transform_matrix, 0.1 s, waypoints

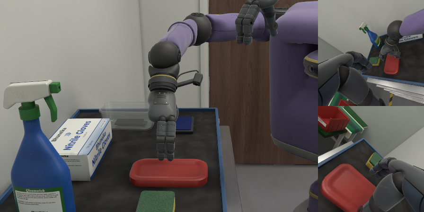R 676 -102 1030, 5 0 -100, 71 70 4, 83, tips 16 -12 104, 26 92 107, 7 92 107. L 468 -27 1249, 0 0 -100, -100 0 0, 83, tips 17 11 104, 26 -92 107, 7 -92 107. Camera 1153 491 1391, -57 -75 -34, -78 62 -5
right matrix: -0.702 0.711 0.049 0.676 0.712 0.703 0.002 -0.102 -0.033 0.036 -0.999 1.030; gripper: 0.083; thumb: 0.016 -0.012 0.104; index: 0.026 0.092 0.107; middle: 0.007 0.092 0.107
left matrix: 0.002 -1.000 -0.002 0.468 -1.000 -0.002 0.002 -0.027 -0.002 0.002 -1.000 1.249; gripper: 0.083; thumb: 0.017 0.011 0.104; index: 0.026 -0.092 0.107; middle: 0.007 -0.092 0.107

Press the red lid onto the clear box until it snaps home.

right matrix: -0.707 0.706 0.030 0.681 0.707 0.707 0.031 -0.092 0.000 0.043 -0.999 1.006; thumb: 0.017 -0.011 0.104; middle: 0.007 0.092 0.106
left matrix: 0.002 -1.000 -0.001 0.468 -1.000 -0.002 0.001 -0.027 -0.001 0.001 -1.000 1.249
